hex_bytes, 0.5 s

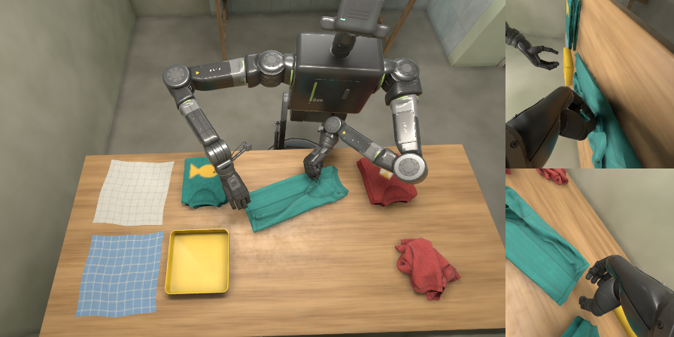R -52 971 336, 0 100 0, 52 0 -85, 35, tips 15 22 124, 21 72 125, 4 72 125, -12 72 122, -28 75 109. L 250 1039 441, 20 72 -66, 96 0 29, 0, tips 16 -40 123, 16 -55 124, 7 -45 63, -10 -43 56, -22 -42 51. Base. Camera 1074, -1 91 42, 100 1 0

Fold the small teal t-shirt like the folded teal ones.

800800800800800800A1B80080080080080080080080080080080080080080080081B80180A800800800FFF800800800800800800800800800800800800800800800800800800
